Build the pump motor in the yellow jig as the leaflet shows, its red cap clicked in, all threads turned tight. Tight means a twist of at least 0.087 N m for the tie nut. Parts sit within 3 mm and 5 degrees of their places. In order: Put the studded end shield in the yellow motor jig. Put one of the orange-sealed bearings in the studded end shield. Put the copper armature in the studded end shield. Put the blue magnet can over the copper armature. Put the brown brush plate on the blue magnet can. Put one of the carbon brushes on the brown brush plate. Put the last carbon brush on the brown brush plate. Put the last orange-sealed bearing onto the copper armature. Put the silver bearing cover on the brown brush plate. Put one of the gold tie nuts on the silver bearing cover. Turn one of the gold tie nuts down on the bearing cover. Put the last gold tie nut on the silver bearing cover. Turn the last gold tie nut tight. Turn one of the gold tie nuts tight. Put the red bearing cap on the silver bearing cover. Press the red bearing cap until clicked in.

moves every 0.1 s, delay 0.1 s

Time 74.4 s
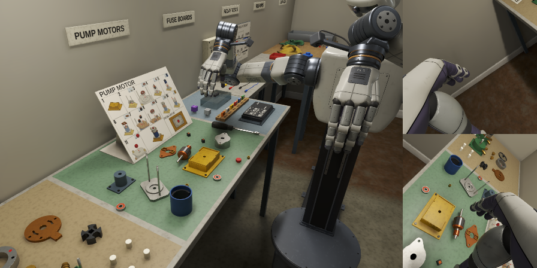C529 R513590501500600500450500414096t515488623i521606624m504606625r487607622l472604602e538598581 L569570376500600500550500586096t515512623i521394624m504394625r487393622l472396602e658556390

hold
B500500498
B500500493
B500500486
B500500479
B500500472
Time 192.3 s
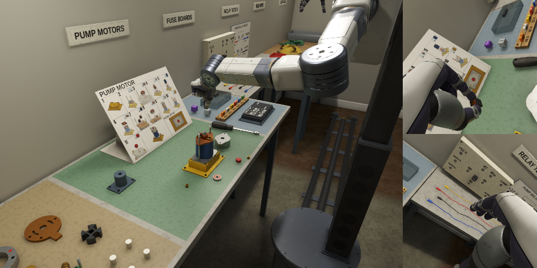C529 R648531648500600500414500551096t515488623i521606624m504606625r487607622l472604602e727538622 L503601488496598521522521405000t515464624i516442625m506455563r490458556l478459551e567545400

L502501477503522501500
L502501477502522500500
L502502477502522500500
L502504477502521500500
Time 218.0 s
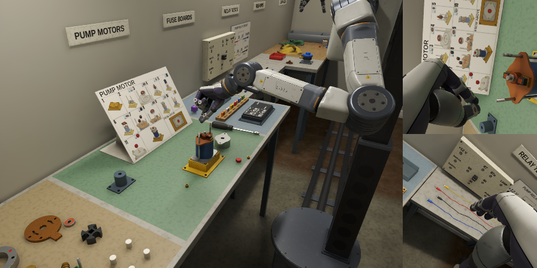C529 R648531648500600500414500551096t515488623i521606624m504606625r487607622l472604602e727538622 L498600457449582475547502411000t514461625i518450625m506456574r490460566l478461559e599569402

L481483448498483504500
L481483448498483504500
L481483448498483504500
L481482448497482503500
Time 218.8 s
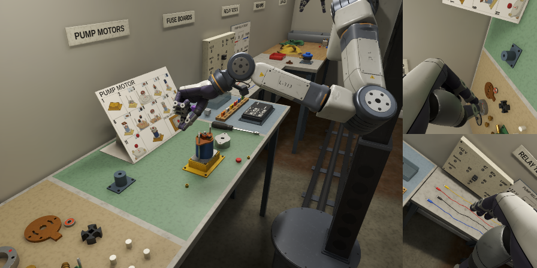C529 R648531648500600500414500551096t515488623i521606624m504606625r487607622l472604602e727538622 L484587416459576450580504440000t514461625i518450625m506456574r490460566l478461559e598569402

L481482449497483503500
L480482449496483502500
L480483448496483502500
L480482448496483502500
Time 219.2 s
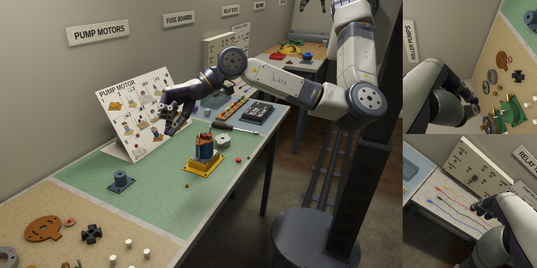C529 R648531648500600500414500551096t515488623i521606624m504606625r487607622l472604602e727538622 L477580396469573439591505460000t514461625i518450625m506456574r490460566l478461559e592567402

L480483448496483502500
L480482447496483502500
L480482448496483502500
L479482448496483502500
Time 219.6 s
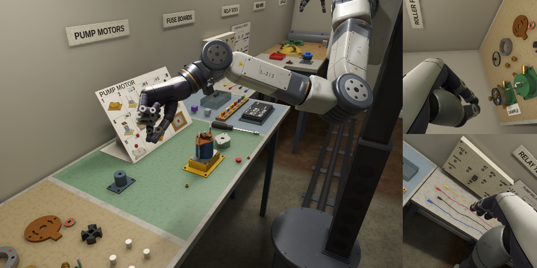C529 R648531648500600500414500551096t515488623i521606624m504606625r487607622l472604602e727538622 L470574376482570431598506480000t514461625i518450625m506456574r490460566l478461559e582562401

L479483448496483502500
L479483449496483502500
L480484451496484502500
L483486459496487501500
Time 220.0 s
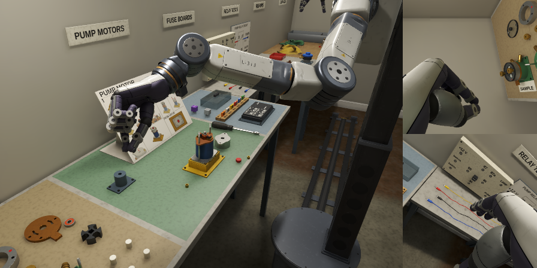C529 R648531648500600500414500551096t515488623i521606624m504606625r487607622l472604602e727538622 L463567356497566425600507503000t514461625i518450625m506456574r490460566l478461559e570552402

L488489469497490501500
L493493482
L498497493499498501500
hold
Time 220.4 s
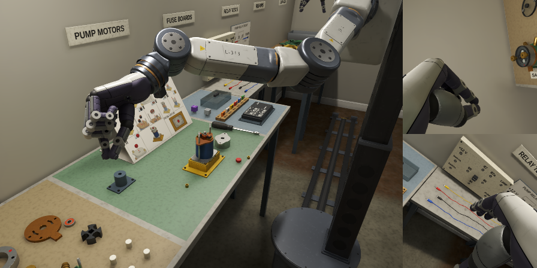C529 R648531648500600500414500551096t515488623i521606624m504606625r487607622l472604602e727538622 L459563345505564423599509514000t514461625i518450625m506456574r490460566l478461559e560543404

L500500501
hold
hold
Lt500499499i500496501
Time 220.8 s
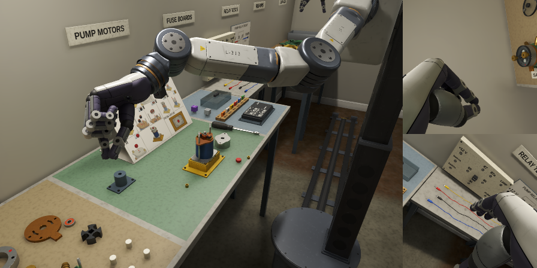C529 R648531648500600500414500551096t515488623i521606624m504606625r487607622l472604602e727538622 L459563346505564423599509514000t514461625i518450625m506456574r490460566l478461559e560543404

Lt512492497i499487503m500500505
Lt534480490i499452501m498490531r500502514l500500504
Lt545466477i502425486m497448552r497477546l497492530
Lt537457464i509423470m498403532r493427550l487458545
Lt511453457i509451472m500400498r493397518l479427528
